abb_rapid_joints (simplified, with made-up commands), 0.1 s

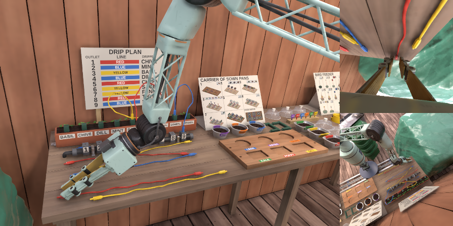R joints 47 66 102 126 46 12, 821 -557 33, 81 -2 -58, 2 100 0, 24. Torso joints 266. Base. Camera 774 166 602, -35 -85 -38, -93 36 6
MoveAbsJ [46.9,65.8,101.9,126.4,46.4,12.2], v10, fine, tool0;
g_MoveTo 23.7;
Set_torso [266.2];
Set_base [0.0,0.0,0.0];

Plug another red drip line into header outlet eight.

MoveAbsJ [46.7,66.2,101.9,127.5,46.7,11.3], v60, fine, tool0;
Set_base [0.1,0.0,0.0];
